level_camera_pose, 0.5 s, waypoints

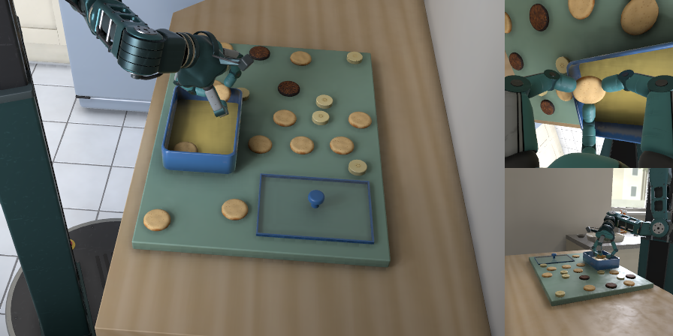R -26 847 1008, 32 90 28, -67 43 -61, 37, tips 0 -27 136, 23 13 137, -23 14 137. Base. Camera 1829, 3 72 70, 100 -4 0
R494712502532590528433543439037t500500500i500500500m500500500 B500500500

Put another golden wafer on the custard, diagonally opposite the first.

R495715501532590528433543439022t500502499i495497497m505497497
